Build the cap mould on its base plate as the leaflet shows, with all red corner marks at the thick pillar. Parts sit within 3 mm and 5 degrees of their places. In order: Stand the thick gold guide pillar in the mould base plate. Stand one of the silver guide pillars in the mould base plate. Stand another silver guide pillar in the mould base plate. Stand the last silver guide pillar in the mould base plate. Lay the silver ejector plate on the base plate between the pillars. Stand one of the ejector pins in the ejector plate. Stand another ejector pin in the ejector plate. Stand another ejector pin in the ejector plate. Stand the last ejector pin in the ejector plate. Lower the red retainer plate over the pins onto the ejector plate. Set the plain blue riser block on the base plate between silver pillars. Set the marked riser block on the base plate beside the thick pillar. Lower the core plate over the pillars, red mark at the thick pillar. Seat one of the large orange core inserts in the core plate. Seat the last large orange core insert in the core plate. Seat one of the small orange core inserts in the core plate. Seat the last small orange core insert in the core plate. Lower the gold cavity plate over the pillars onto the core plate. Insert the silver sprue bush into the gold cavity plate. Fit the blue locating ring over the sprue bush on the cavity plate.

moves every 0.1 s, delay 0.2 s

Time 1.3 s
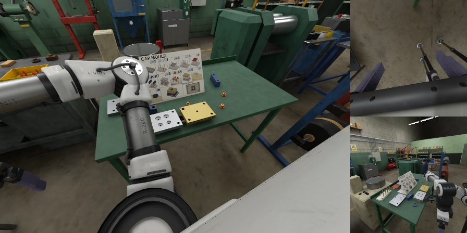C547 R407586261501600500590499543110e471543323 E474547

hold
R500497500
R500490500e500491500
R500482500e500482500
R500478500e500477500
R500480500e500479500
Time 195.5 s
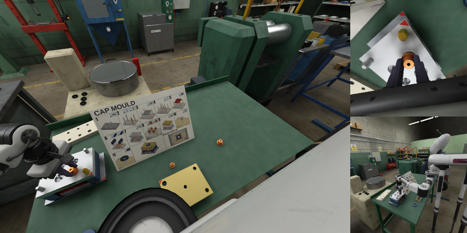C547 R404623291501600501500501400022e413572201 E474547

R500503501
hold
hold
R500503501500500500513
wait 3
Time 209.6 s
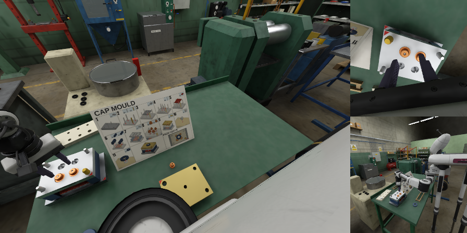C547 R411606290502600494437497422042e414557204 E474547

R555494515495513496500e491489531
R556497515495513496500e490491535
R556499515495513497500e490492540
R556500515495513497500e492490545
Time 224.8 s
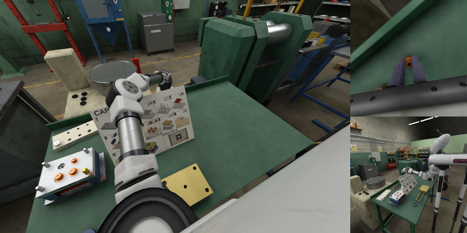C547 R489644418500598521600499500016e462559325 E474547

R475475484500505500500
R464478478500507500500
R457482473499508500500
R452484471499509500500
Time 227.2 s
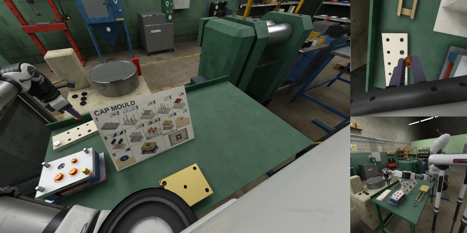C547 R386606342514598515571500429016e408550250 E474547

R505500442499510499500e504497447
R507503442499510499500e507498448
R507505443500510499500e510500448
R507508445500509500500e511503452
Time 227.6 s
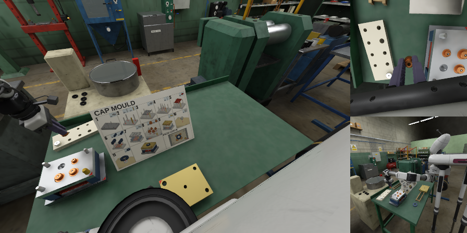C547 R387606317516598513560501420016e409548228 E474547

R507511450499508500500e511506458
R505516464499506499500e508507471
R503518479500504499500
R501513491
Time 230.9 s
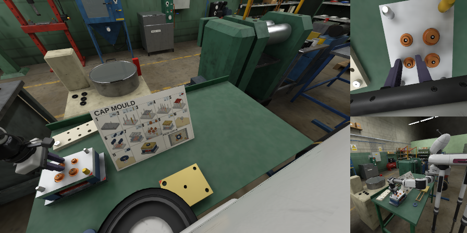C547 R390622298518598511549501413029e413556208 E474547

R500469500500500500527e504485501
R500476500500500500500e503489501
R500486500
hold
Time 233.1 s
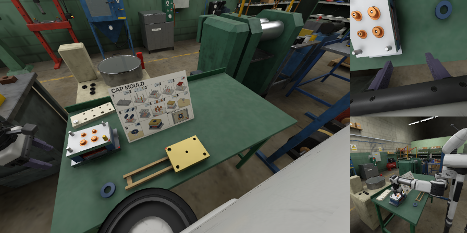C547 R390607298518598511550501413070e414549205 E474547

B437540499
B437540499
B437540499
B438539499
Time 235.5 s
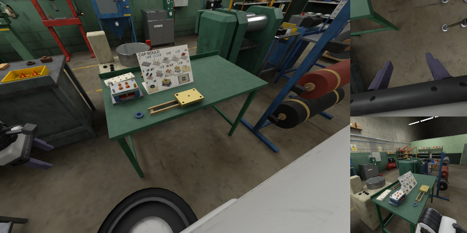C547 R390607299518598511550501413070e415549208 E474547

R537506529508499506500e502496498
R541506532509500506500e501495502
R542507533510500506500e500495505
R541507533510499506500e497498509
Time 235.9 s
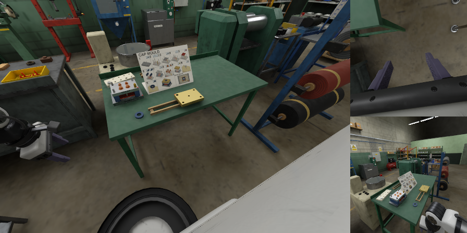C547 R406610310509597523550515415070e415548208 E474547

R542507532509499506500e491511512
R542506532509500507500e490510517
R541506533510500507500e492502522
R540506532510500506500e494494529
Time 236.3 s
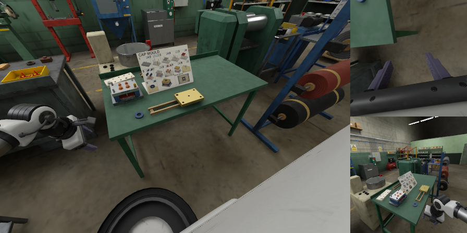C547 R423613323500593536549531418070e413550213 E474547

R540506531509499506500
R539506530509499506500
R539506530509500506500e488515541
R539506530509500506500e488521546
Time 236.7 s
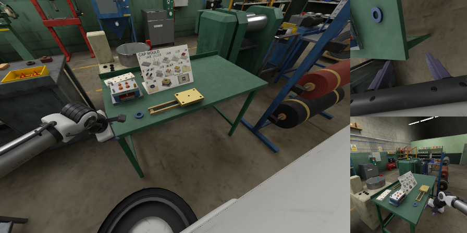C547 R438615335492588546546544423070e410547227 E474547

R540506531509499506500
R540505531509499506500
R542505532509499507500
R542505532509499507500
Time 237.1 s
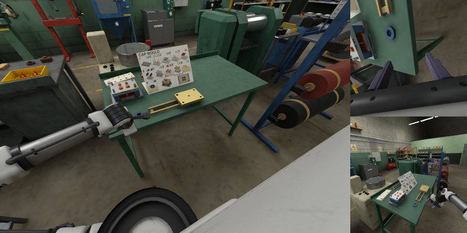C547 R455617347485581557542558430070e407554249 E474547

R542506532509500507500e515509568
R541506531510500507500e521508566
R542505531510500507500e528510566
R542504531509499506500e532512563
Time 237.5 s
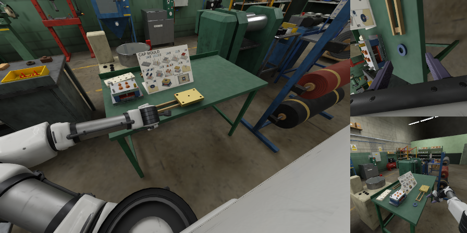C547 R474620362476569568536572440070e413558277 E474547

R542505531509499506500e536512559
R542505531510500507500e541512555
R543505531510500507500e545513551
R542504531509500507500e546513545
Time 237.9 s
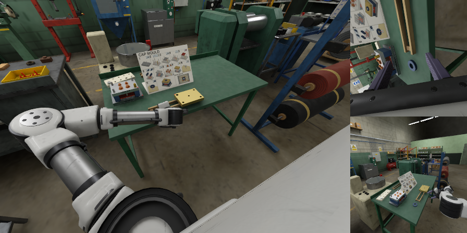C547 R492622375469556577529582451070e428563302 E474547

R542504531509499507500e549513541
R542505530509499506500e550513536
R543504530509500506500e551513531
R542504530509500507500e553513527
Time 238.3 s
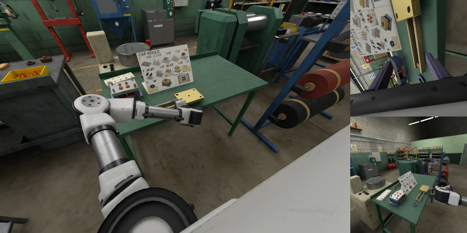C547 R508624386464544582523589462070e449568320 E474547

R542504530510500507500e554513523
R542504530510500506500
R541504529509500506500
R535503525507500506500
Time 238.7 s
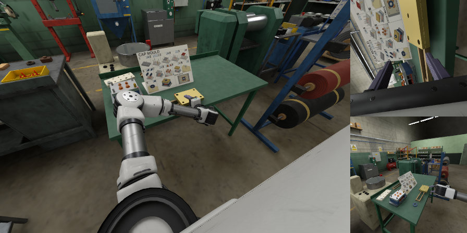C547 R526626398460529587514596474070e471574329 E474547

R527503519505500504500e537509506
R514501511503500502500
R504500504
hold
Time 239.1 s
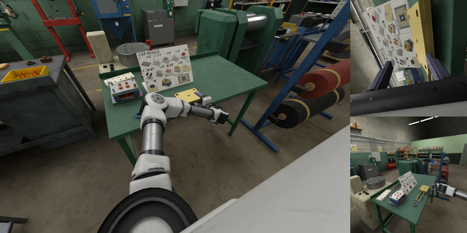C547 R539627408458518589508598484070e486578332 E474547

hold
R498509504
R495518507
R494523509
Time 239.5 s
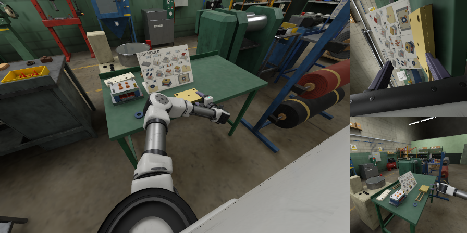C547 R539627408458517589507598484070e486579332 E474547

R494522509499501499500
R494517511
R493511513
R493505515e501502500
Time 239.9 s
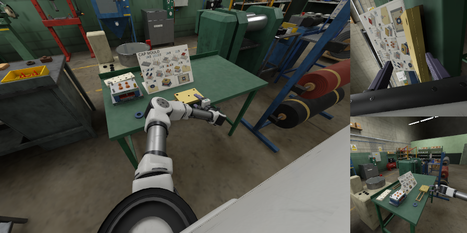C547 R537637413458518589508598483070e486584332 E474547

R492502515e500499500
R492500516e500499500
R492500515
R496500509
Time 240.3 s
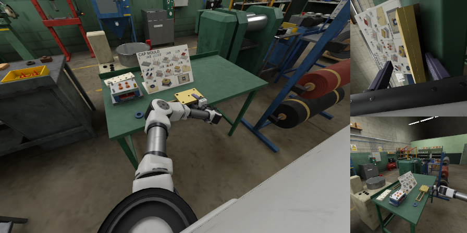C547 R533639419458518589508598483070e487585332 E474547

R499500503
hold
R500500500500500500460
R500500500500500500460
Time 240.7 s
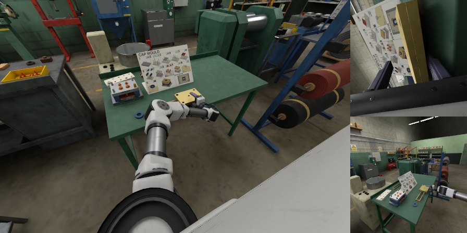C547 R532639422459519589508598483070e486586332 E474547

R500500500500500500460
hold
R500499500501500500460
R499498501500500500460
R500499500500500500470
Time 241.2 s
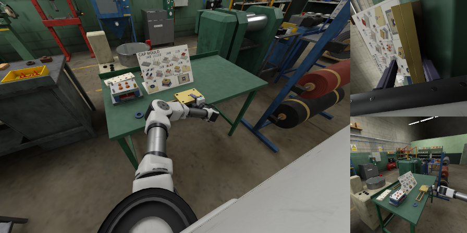C547 R532639421459519589508598483034e487586331 E474547

hold
hold
hold
hold
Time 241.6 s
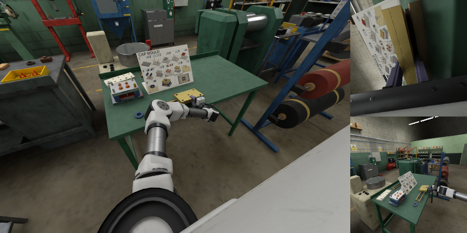C547 R532639422459519589508598483024e486586331 E474547

R500497500
R501496500
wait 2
R501492499
R501487499
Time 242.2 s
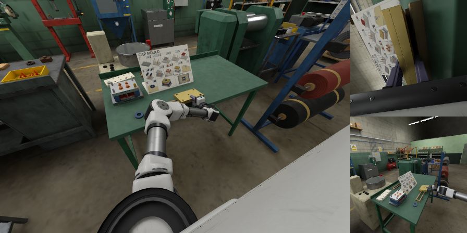C547 R533639422459520589509598482024e486586331 E474547

R500482500
R499482500
R499485499
hold
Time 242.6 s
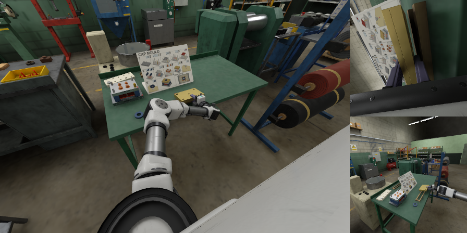C547 R533636421459521589509598481024e485583331 E474547

hold
hold
hold
R500495499504500502500
R500490499505500502500
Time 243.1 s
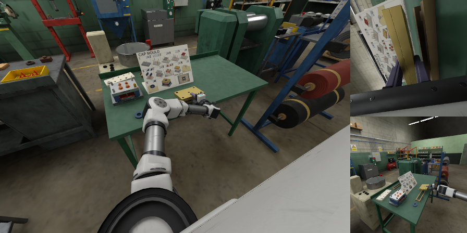C547 R533634421459521589509598481024e485582331 E474547

R500481499506500502500e500489500
R499476498506502502500
R497479495506504503500
R493486491505508503500
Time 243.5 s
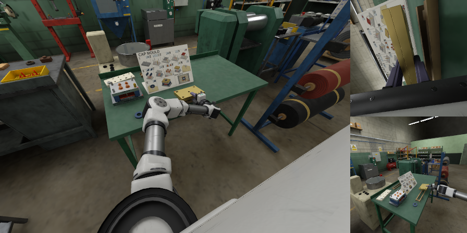C547 R533630421459517590508598484024e484579331 E474547

R490489488505512502500
R487490485506515502500
R485491482506516502500
R484493480505517502500
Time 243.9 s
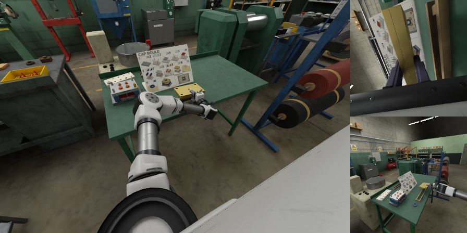C547 R530626417472513595504599488024e471573329 E474547

R484493479505518502500e461480483
R485493480505518501500e463480481
R485492481505518501500e466484480
R486493482505517500500e464491478
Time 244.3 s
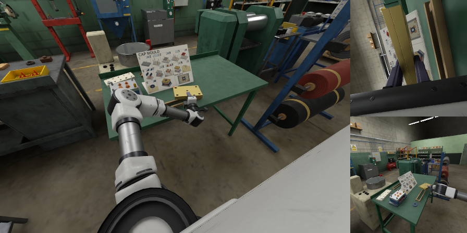C547 R524624409499508600500600492024e454565322 E474547

R487493483504515500500e461500475
R488493484504514500500e464505475
R489492485504514499500e468502475
R489491486504513499500
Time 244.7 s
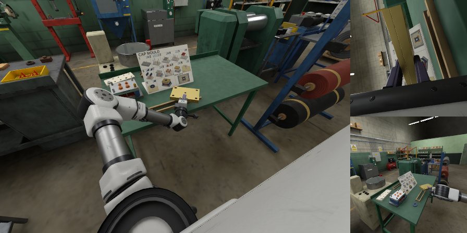C547 R518622401527506596497600495024e439562312 E474547

R490491487504512499500
R491492488504511499500
R491492489503511499500
R491492490503510498500
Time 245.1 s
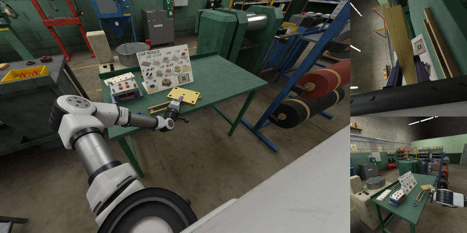C547 R514621396545504589496600497024e430560303 E474547

R492491491503510498500
R493491491503509498500
R493491492503508498500
R493491492503508498500
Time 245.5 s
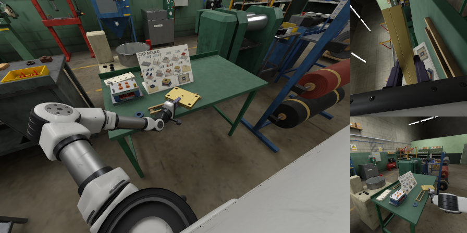C547 R511619392558504582496600498024e423560296 E474547

R493492492503508498500
R493491492503508498500
R494491492503509498500
R494490492502509498500e497496494
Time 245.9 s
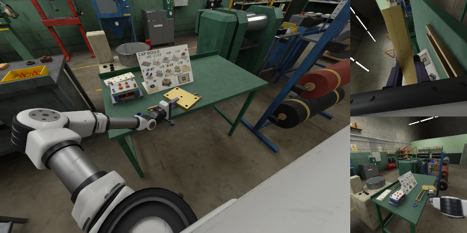C547 R507617388569503573496600499024e420559291 E474547

R494490492502509498500e496501494
R493489492502509497500e495502493
R493488491502510497500e496501494
R492488490502511497500e498499496
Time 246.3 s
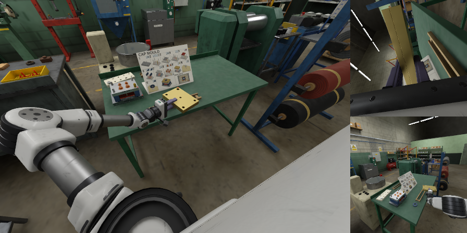C547 R505615385578504563496600500024e420556289 E474547

R492486489502512497500e499500498
R492484489502513498500e499499498
R491481489502514498500e499500499
R491480488502515497500e501499501
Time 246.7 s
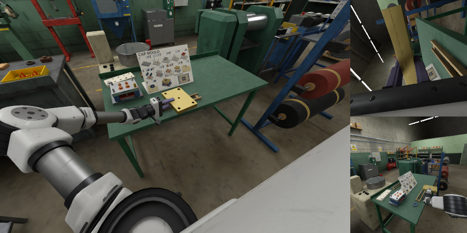C547 R501611380589504545496600501024e420553288 E474547

R491478487501516497500
R490477486501517497500
R490475486501518497500
R490476486500517497500
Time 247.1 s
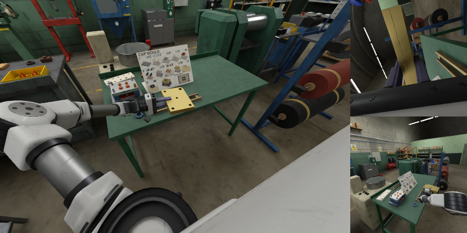C547 R497604375598504522495600502024e423549290 E474547

R491477488500516497500
R492480489500513497500
R494482492501511496500
R496486495501507496500
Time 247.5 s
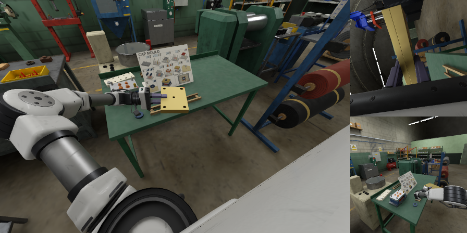C547 R493597370600505499495600502024e427546294 E474547

R499491498500503496500
hold
hold
R500495500499500495500
